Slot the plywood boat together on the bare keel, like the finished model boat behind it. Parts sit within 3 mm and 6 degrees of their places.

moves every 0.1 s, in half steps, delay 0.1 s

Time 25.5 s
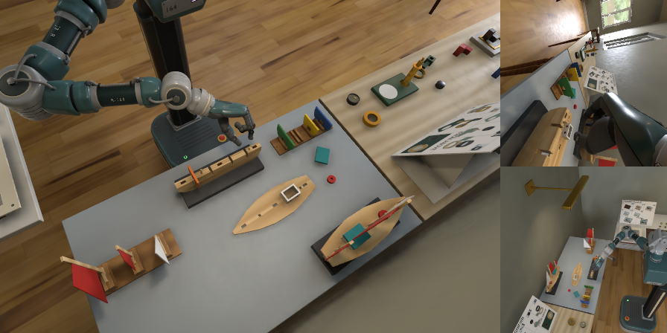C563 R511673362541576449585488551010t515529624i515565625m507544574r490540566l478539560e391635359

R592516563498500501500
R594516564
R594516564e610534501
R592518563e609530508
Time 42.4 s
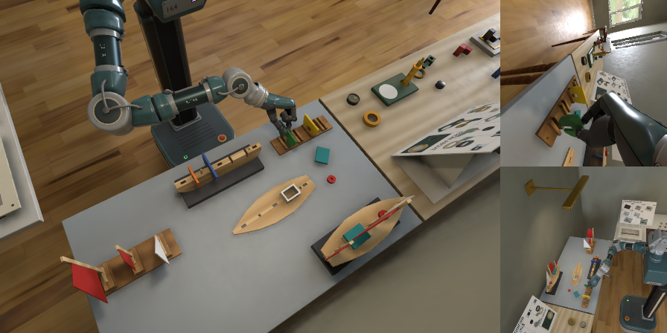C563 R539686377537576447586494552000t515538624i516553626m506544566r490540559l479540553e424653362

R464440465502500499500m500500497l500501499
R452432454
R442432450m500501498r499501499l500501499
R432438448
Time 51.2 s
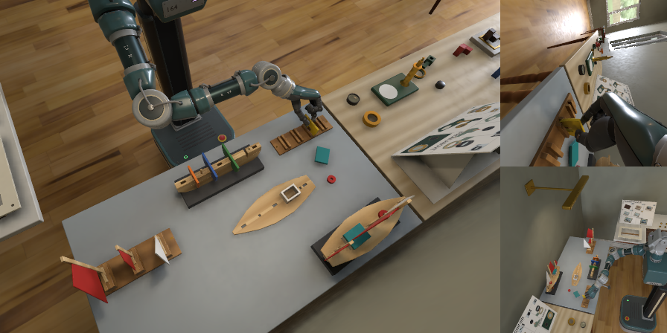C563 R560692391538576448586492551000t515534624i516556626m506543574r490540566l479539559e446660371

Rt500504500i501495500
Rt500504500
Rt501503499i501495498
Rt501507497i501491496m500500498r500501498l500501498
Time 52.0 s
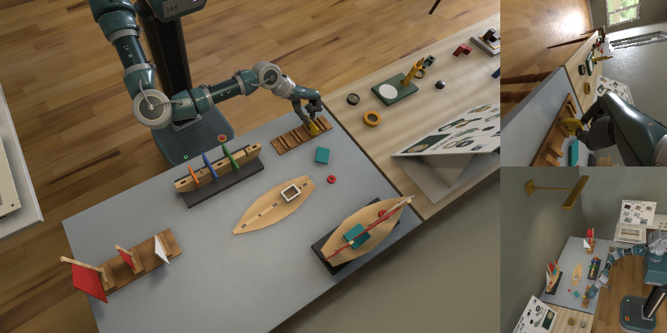C563 R560692391538576448586492551000t515536624i517552625m506544571r490540563l479539556e446660371

R500480503m500500497l500500498
R498476501m500500497r500500497l500500498
R497474500
R488472492m500500497r500501497l500501498
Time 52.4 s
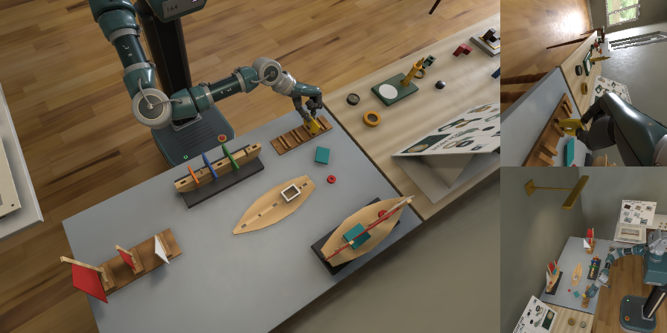C563 R560688391538576448586492551000t515537624i517552625m506544567r491540559l479539554e446658370

R473474478
R451472463t502510497m500500497l500501498
R431464452m500501498r499501499e427468460
R417458448
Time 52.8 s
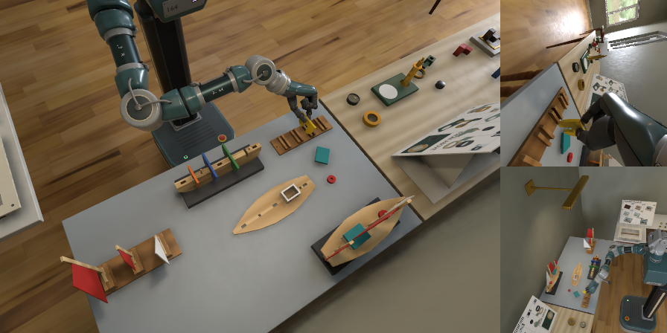C563 R553683385538576448586492551000t515536624i517552625m506544564r491541557l479540552e441655367

R408454447
R407456449m500501499r500501499l500501499
R405454450500500500500
R405460453
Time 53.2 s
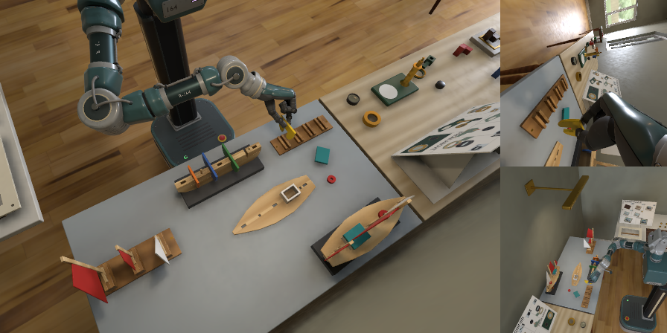C563 R534674374539576448586492551000t515536624i517552625m506545563r490542557l478541551e422648359

R404460451500500500500
R408470453
R413480456e399458509
R431496464500500500500
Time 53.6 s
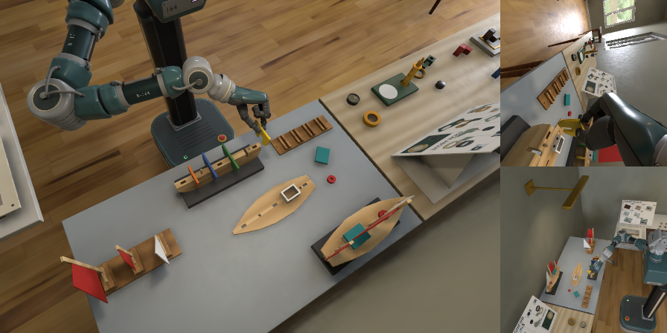C563 R513666363539576448586491551000t515536624i517552625m506545563r490542556l478542551e395638358

R452514473
R474528486
R490530495
R500522503
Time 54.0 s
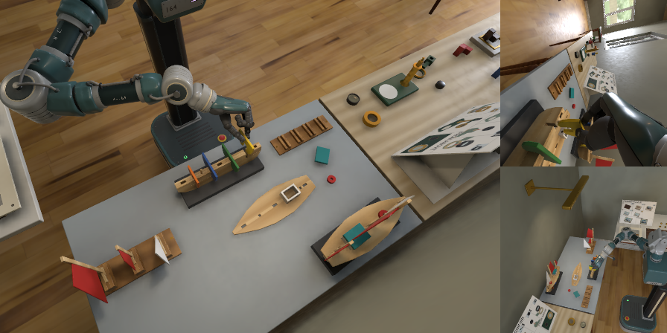C563 R506670358539576448586491551000t515536624i517552625m506545563r490542556l478542551e387637361

R501512504
hold
hold
R500502503499504496500
R498504501499506490500
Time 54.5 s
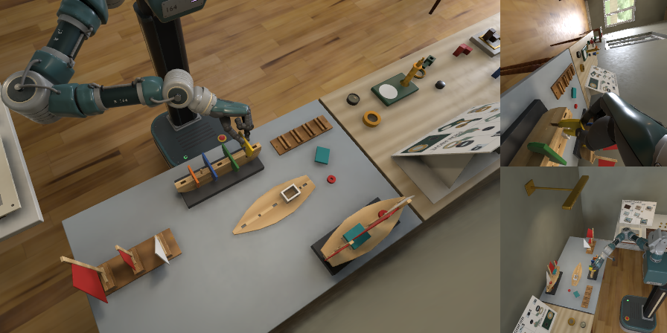C563 R506672359539576448586491551000t515536624i517552625m506545563r490542556l478542551e387638361

R500510503
R500512503
R503518503
R501524502
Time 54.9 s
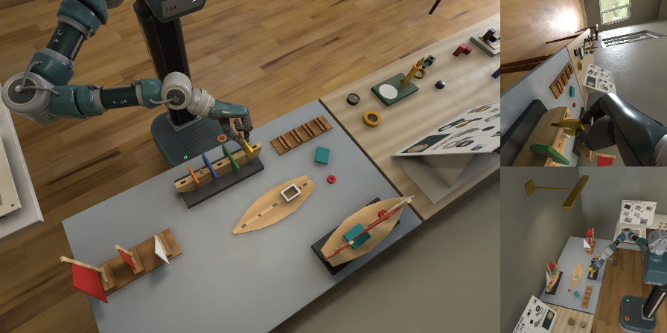C563 R506674358541574447586487549000t515536624i517552625m506545563r490542556l478542551e386640362

R500526503
R498526501
R501520502t504510497r500501500
R501516502
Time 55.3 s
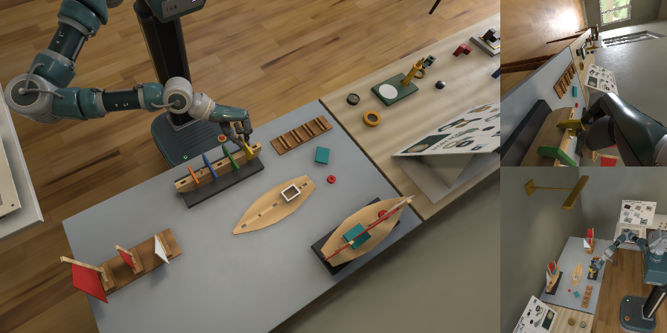C563 R506678359541574447586487549000t515537624i517552625m506545563r490542556l478542551e385643363

R501514502
R498514501
R498512501
R500510503
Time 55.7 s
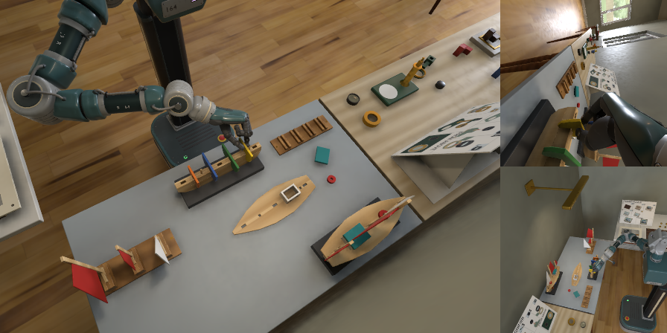C563 R506680359541574447586487549000t515537624i517552625m506545563r490543556l478542551e385643363

hold
hold
hold
R501498502503502497500
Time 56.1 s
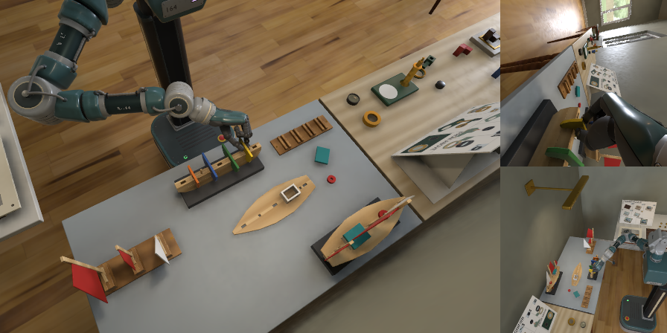C563 R506681359541574447586487549000t516537624i517552625m506545563r490543556l478542551e385644363

R500494500508502493500
hold
R501498502
hold
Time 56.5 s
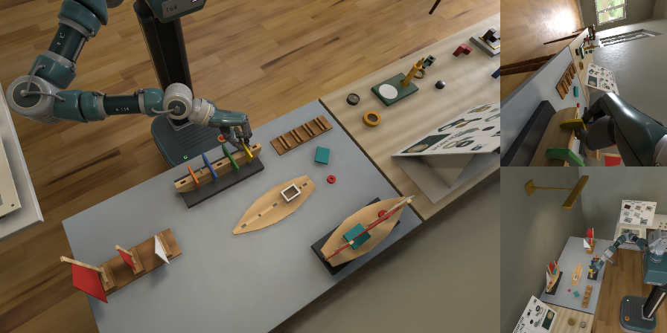C563 R506681358543575449586483548000t516536624i517552625m506545563r490543556l478542551e384644364

R501502504
R501504504
R500506503
R501508502
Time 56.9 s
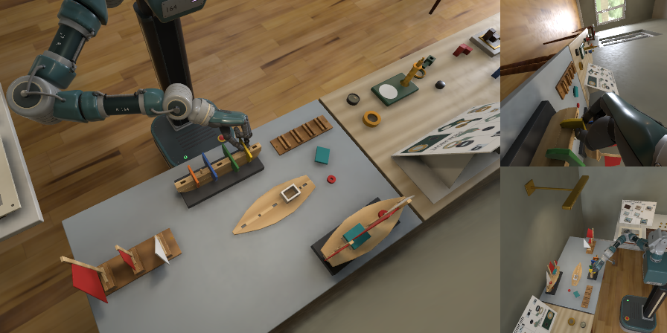C563 R506681358543575449586483548000t516536624i517552625m506545563r490543556l478542551e385644364

R501508502
hold
hold
Rt502508498i501492498
Rt500503499i500497499
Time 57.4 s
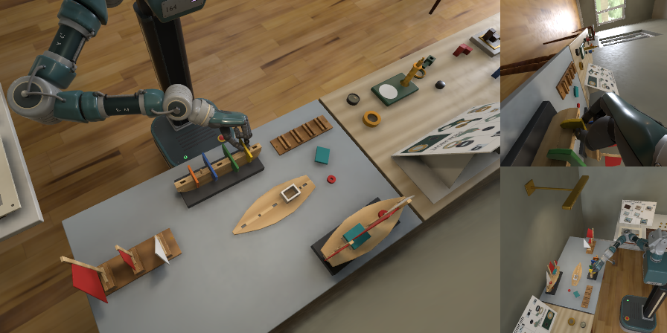C563 R507682358543575449586483548000t516536624i517552625m506545563r490543556l478542551e385645364

Rt500499500i500501500
Ri500502500
Rt501499500i500504500
Rt501499500i500507501
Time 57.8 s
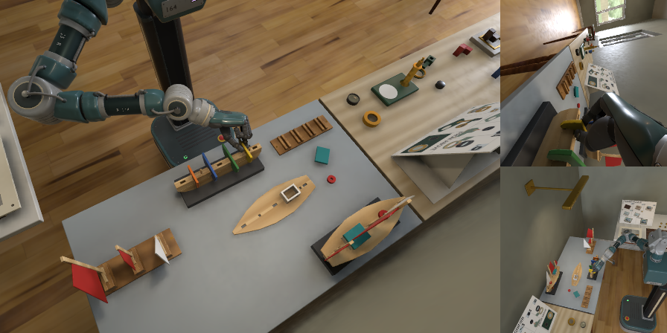C563 R507682359543575449586483548000t515533624i517550625m506545563r490543556l478542551e385645364

Rt501495499i499512500m500499502r500499501l500499501
Rt500493500i497521500m500499505r500498504l501497503
Rt500492500i497524498m500499506r500499503l500499504
Rt500492501i497522498r500498507l500499503
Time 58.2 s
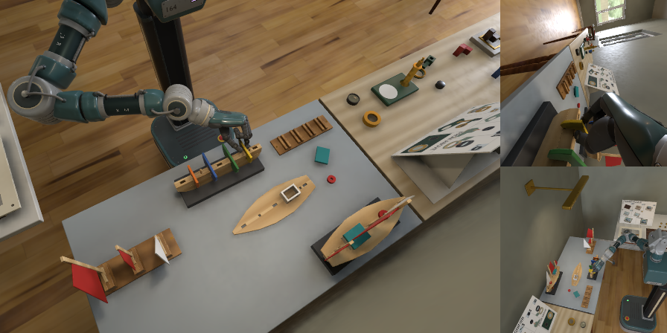C563 R506682358543575449586483548003t515531623i517555625m506545565r490542557l478540552e385645364

R501500502t501493501i499508500r500499505l500501504
R498490501t501494501i500494501m500500505r500500504l501499505
R498476501t502494501i501490502r500500502
R500460503t501499500m500499504r500500502
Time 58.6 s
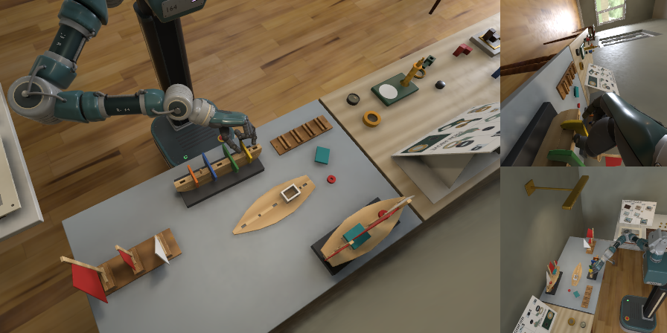C563 R507682358543575449586483548019t515524624i514573624m506544570r490540564l478540557e385644364

R500450503t500504500m500500502l500500501
R500446503t500507500
R498450504
R500468506
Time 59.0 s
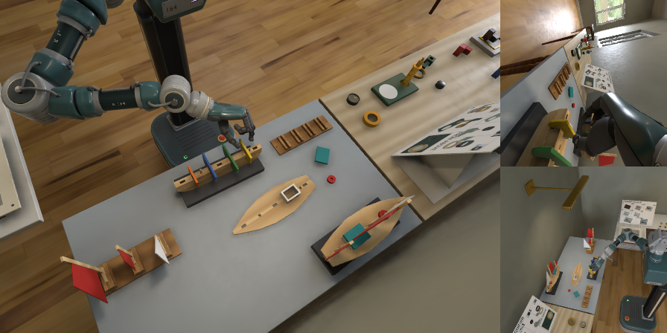C563 R506671358543575449586483547013t516527625i515565625m507544574r490540566l479539559e384639362

hold
hold
R501500502t499500500
hold
hold
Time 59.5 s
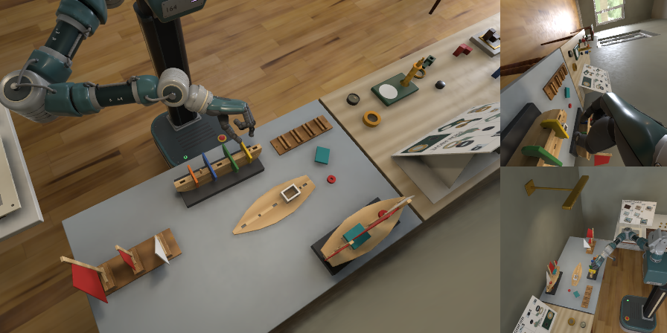C563 R506669358543575449586483548010t515529625i515565625m507544574r490540566l479539559e384638362

hold
Rt515507500i499511501m499499504r500500502
Rt539523491i501539497m498509530r499500517l500499504
Rt550542476i503560486m496551551r496526548l497508529
Rt537555461i510563474m497596534r492578547l487542544
Rt505557455i508540478m500596503r493599518l478576526
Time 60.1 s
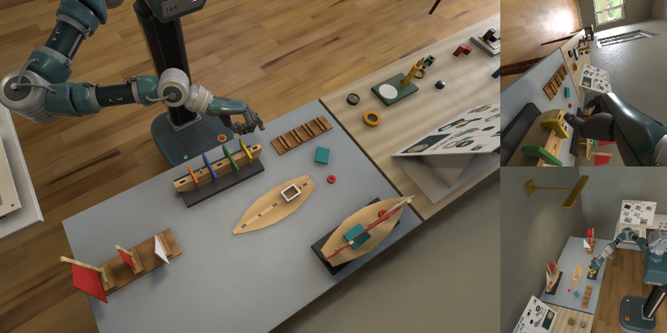C563 R506669358543575449586483548018t560556612i517611620m503566618r489547600l480540576e384638362

Rt494537468i508518486r496578489l481572502
Rt489518486i504506494m502520486l491539489
Rt494502500i499492507m500501499r500510492l499511493
Rt495487510i492463523m499463517r501481511l500496503
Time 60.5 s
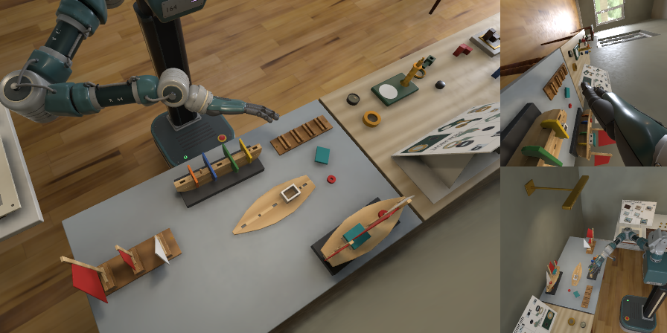C563 R506669358543575449586483548026t560602575i526639602m504647608r483640602l458614593e384639362

Rt489473514i490430527m500414504r504429513l507465512
Rt479460509i495419515m502405470r507403480l516431494
Rt468454497i499445503m502435450r506424454l518433469
Rt475467494m502477460r504467452l508458457
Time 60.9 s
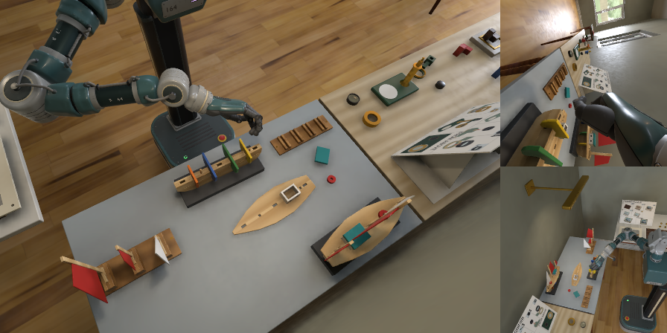C563 R506669358543575449586483548000t538565587i517558627m505547591r489545592l472550591e384638362

Ri500492498l504488471
Rt494495497m500499496r500499491l504499489
R501500502501498502500t498498499i500497499l501500496
R502504499501498507500t498498499i501497499r500500498l501501498
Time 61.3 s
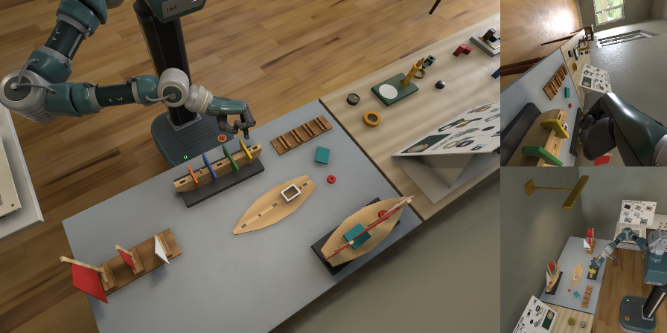C563 R506669358543575449586483548000t523546582i517551626m506543575r490540567l477538561e384638362

R503510495502498514500
R506516492502498520500t498499499i500498500
R506520489504498523500e529482485
R505520490503498521500e528482486
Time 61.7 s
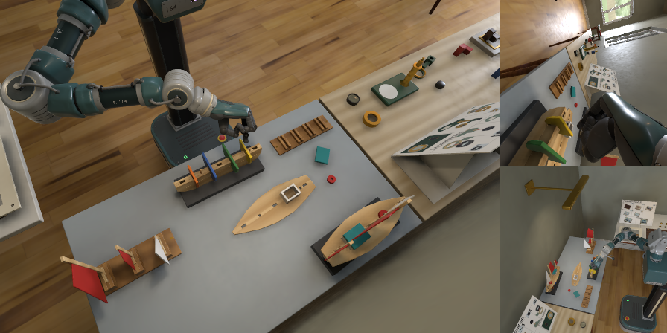C563 R507672356534581452587493549000t521544581i517548625m506543575r490540566l477539560e389636360

R503516495502500517500
R501510502501500510500
hold
hold
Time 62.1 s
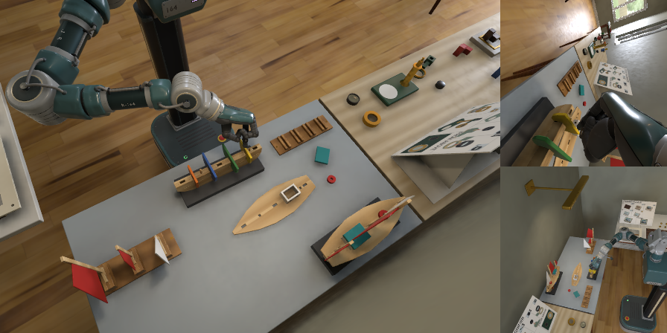C563 R507675355527584452587499549000t521544580i517547624m506543575r490540566l477539560e392634358

hold
R500504503
R500512503
R500520503
R501524502
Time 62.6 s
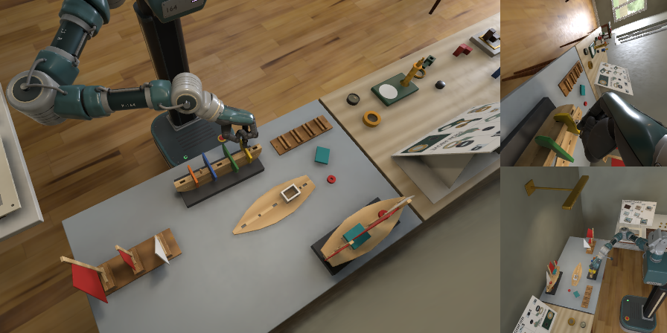C563 R507676355527584452587499549000t521544580i517547624m506543575r490540566l477539560e392635358

R503524503
R501528504
R500530503i500502501
R500526503
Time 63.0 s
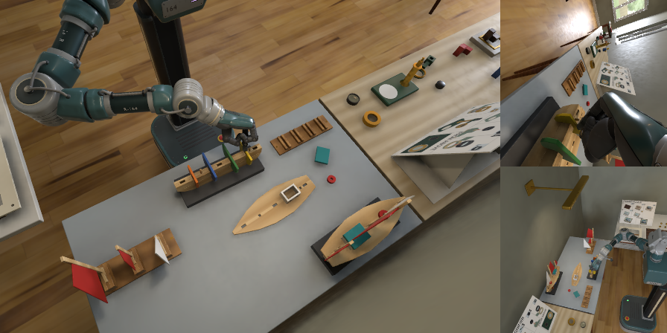C563 R507681355528583452587499549000t521544580i517546624m506543575r490540566l477539560e392637359

R498504501i500502501
R494478500
R483462493
R467456487
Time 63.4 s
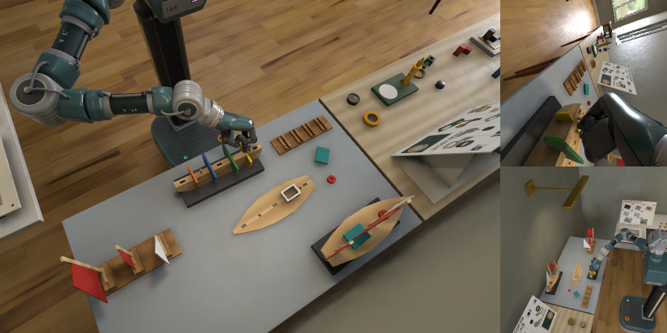C563 R506680355527584452587499549000t521544580i517548625m506543575r490540566l477539560e392637359

R455472479i499500500
R451490474
R466506482
R482512492
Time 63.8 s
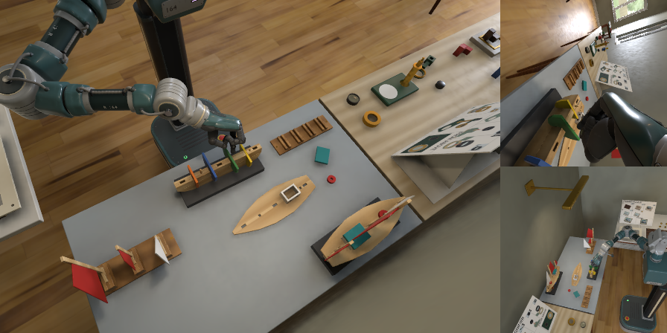C563 R496676349527584452587499549000t521544580i517548625m506543575r490540566l477539560e382633362

R496518501
R500520503498500501500
R501522502
R500524503
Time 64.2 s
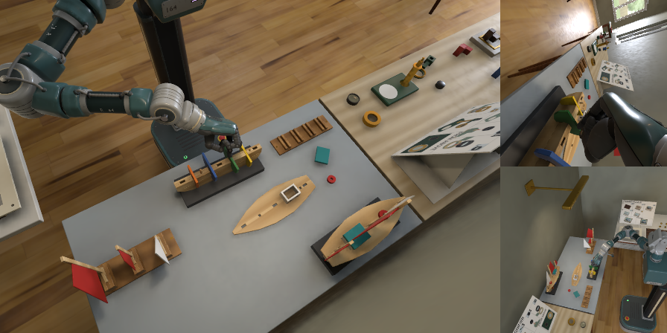C563 R496679349527583452587500549000t521544580i517548625m506543575r490540566l477539560e382634362

R500526503
R500522503
R498500501
R493474498
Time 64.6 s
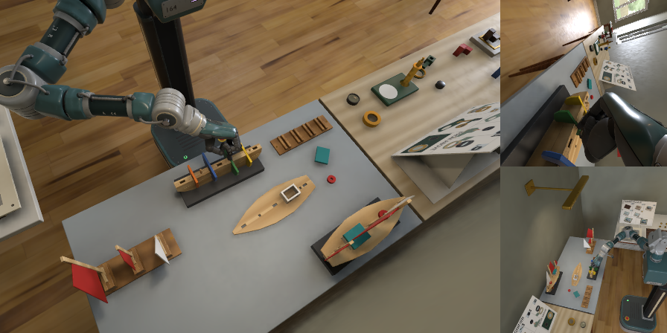C563 R496683349527583452587500549000t521544580i517548624m506543575r490540566l477539560e382635362

R478456490
R459454480
R442468471
R437488468
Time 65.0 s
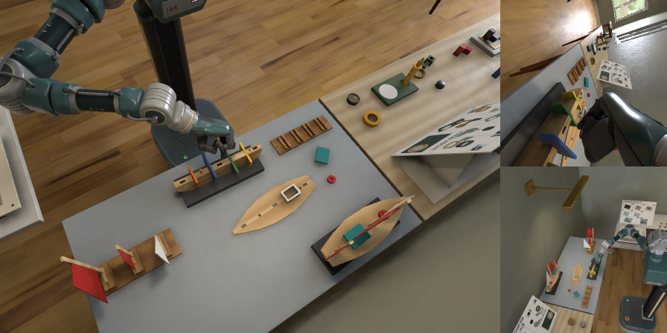C563 R490675346527583452587500549000t521544580i517548625m506543575r490540566l477539560e378632364

R455504476e462486520
R477512489e482492510
R494520500e497498503
R498524501
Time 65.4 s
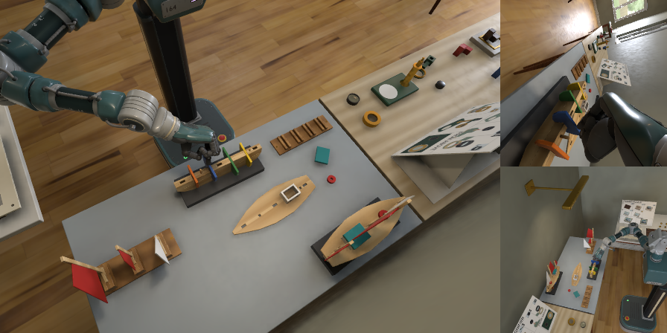C563 R482677341527584452587500549000t521544580i517548625m506543575r490540566l477539560e370629367

R500526503
R500532503i500501500
R500532503
R500528503
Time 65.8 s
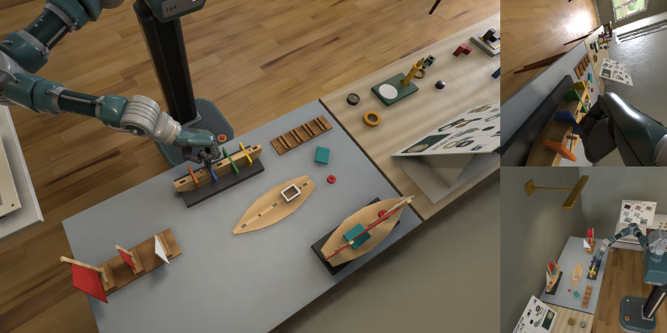C563 R482680341528583452587500549000t521544580i517547624m506543575r490540566l477539560e370630368

R497504503
R494478500i500501501
R483458493
R470454487
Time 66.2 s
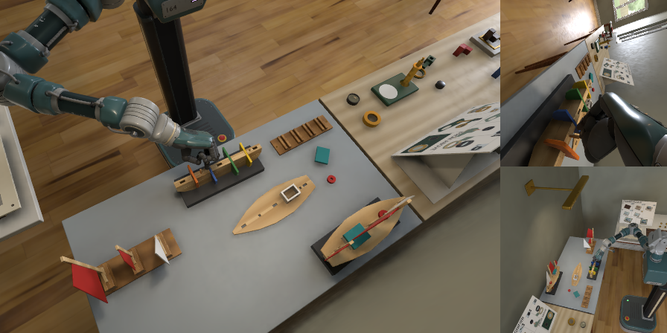C563 R481680340527584452587500549000t521544580i518547624m506543575r490540566l477539560e370630368

R456470480
R452490476
R463510482
R482520492
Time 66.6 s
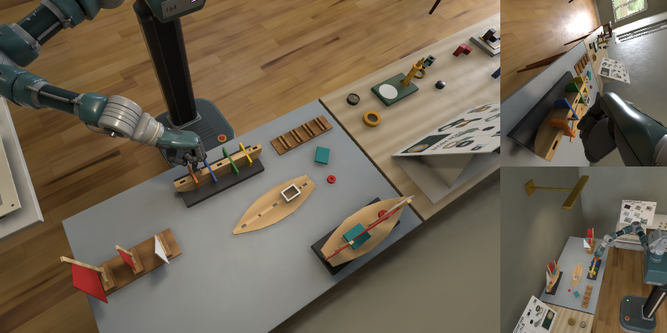C563 R472675336527584452587500549000t521544580i518547624m506543575r490540566l477539560e364627371

R497528500
R501530502
R500532503i500501500
R500530503
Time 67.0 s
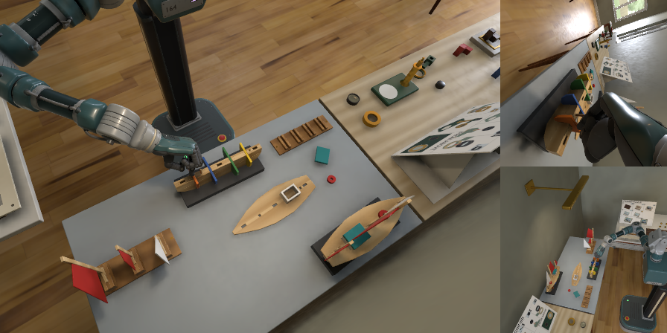C563 R471680335527583452587500549000t521544580i518547624m506543575r490540566l477539560e363628372

R500506503i499502501
R501482504i499504501
R501478504i499500500
Ri500498499
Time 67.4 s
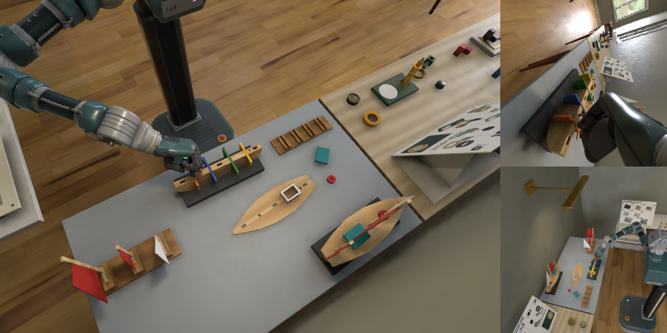C563 R471681335527584452587500549000t521544580i517549625m506543575r490540566l477539560e363628372

Ri500501500
R501498502i500502501
Ri500502501
R503488503
R503470503
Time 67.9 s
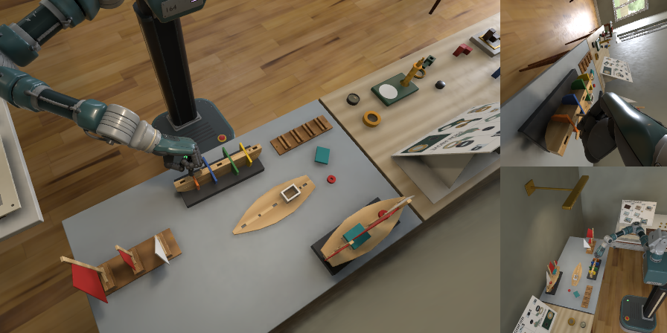C563 R471680335527584452587500549000t521544580i518547624m506543575r490540566l477539560e363628372

R503464503
R503478503
hold
R501498502
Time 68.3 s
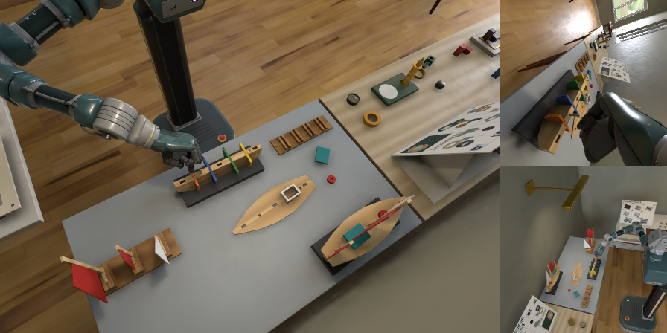C563 R471675335527584452587500549000t521544580i518548625m506543575r490540566l477539560e363627372

hold
hold
Rt500500508i499509503m500500504
Rt498492529i500526505m499505522
Rt496467542i501546502m499522541l501500500
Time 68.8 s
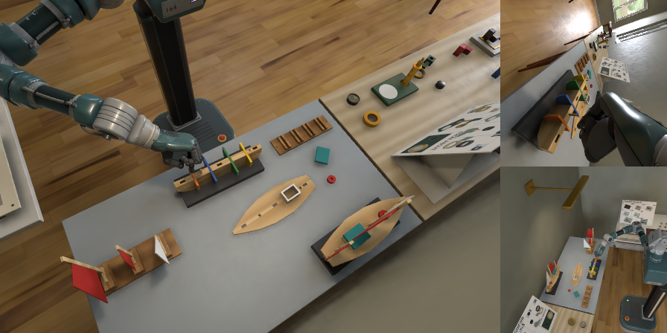C563 R471675335527584452587500549000t520544590i517556627m505543581r490540566l477539560e363627372

Rt495449535i503545499m500555545
Rt497453517i504531497m501553529
Rt498471501i503520495m501536511l501500500
Rt499488497i504511497m501519500
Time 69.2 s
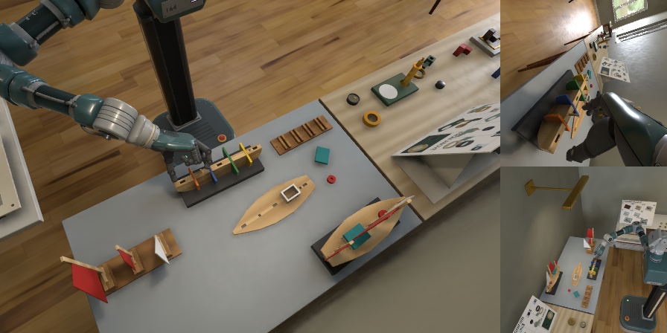C563 R471675335527584452587500549085t516495625i520598627m506594626r490540566l478539560e363627372

hold
hold
Rt500499500
hold
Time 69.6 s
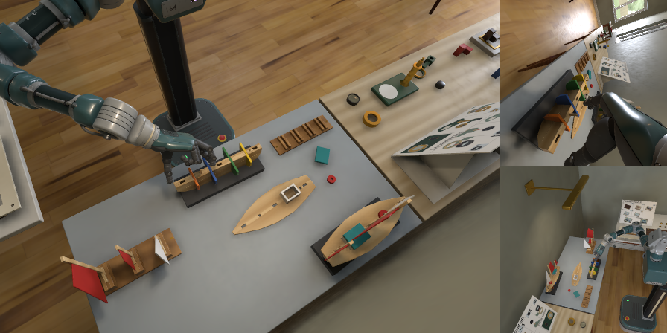C563 R471675335527584452587500549096t515488623i523606624m506606625r490540566l479539560e363627372

hold
R523500501501500502500t500511502i500495501m500495500
R548502500504498502500t500512501i500489501m500490500e543508470
R578504498505496503500t500511501i500488501m500488500
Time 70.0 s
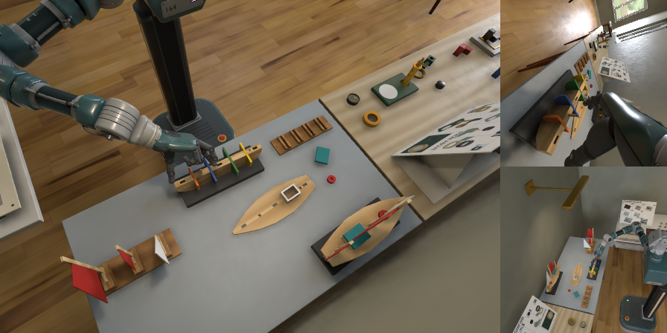C563 R474675335527584453587500549095t515493624i523603625m506604625r490540566l479539560e364627371

R594506497505496503500t500506500i500489500m500488500
R605508498507498505500t500505500i500496500m500495500
R605512498507498505500i500496500m500495500
R606518497507496505500t500505500i500499500m500499500l500500499
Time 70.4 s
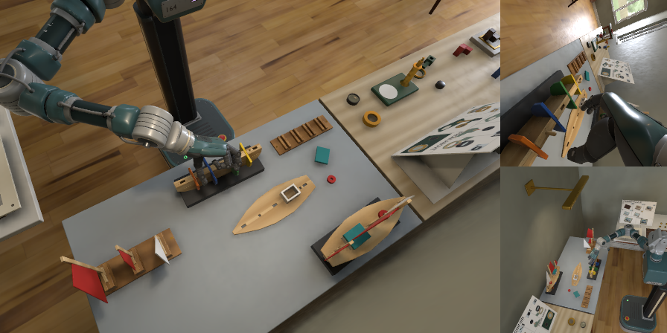C563 R493677334525587458586500551074t515502625i523591625m506592625r490540566l479539560e380631362

R605524498505496503500t500501500m500498500e604518473
R605528498507496505500t500504500i500499500m500498500e609514479
R602530498508496503500t500499500m500499500e609516487
R601532496508496503500e612518494
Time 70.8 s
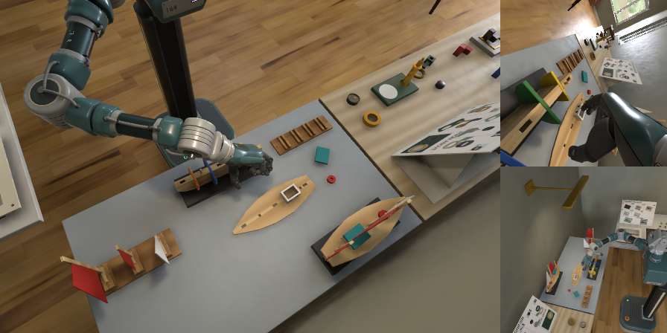C563 R514682333523590463584501554068t515506624i523590625m506589625r490540566l479539559e402634356

R600536495507496505500l500500501
R593532493507496505500
R583528494507496505500
R563522495505496503500
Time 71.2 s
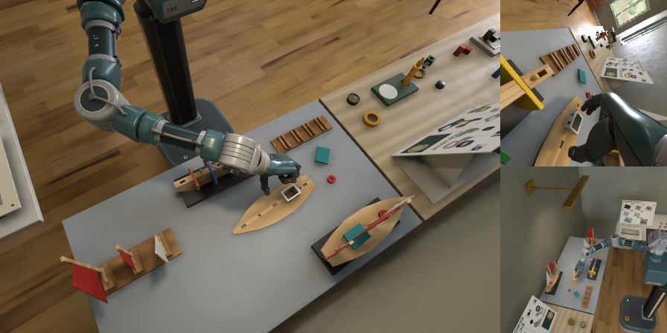C563 R533689331521593469583500556070t515504625i523589625m506589625r490540566l478539560e426638356

R546518497504498502500
R524510497
R510502499500500500500
hold
